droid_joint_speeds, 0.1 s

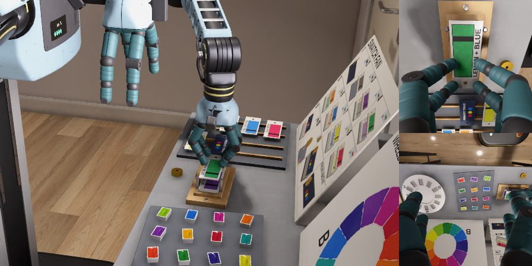R joints 137 79 -107 115 -69 112 129, 366 -348 320, 0 0 -100, 0 100 0, 112, tips 19 -66 131, 19 66 131, -19 66 131, -19 -66 131. L joints 92 -8 -109 64 -79 74 -112, 467 -94 65, -1 0 -100, -100 3 1, 21, tips 19 19 130, 19 -18 130, -19 -18 131, -19 19 130. Torso joints 636. Base. Camera 579 -1092 611, -13 89 -44, 99 16 3

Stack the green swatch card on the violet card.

[0.00, 0.00, 0.00, 0.00, 0.00, 0.00, 0.00, 0.00, 0.000, 0.000, 0.000, 0.000, 0.000, 0.000, 0.000, 0.000, 0.000, 0.000, 0.000, 0.000, -0.08, -0.03, -0.04, -0.09, -0.03, -0.05, -0.05, 0.94, 0.000, 0.000, 0.000, 0.000, 0.000, 0.000, 0.000, 0.000, 0.000, 0.000, 0.000, 0.000, 0.000, 0.000, 0.000, 0.00]
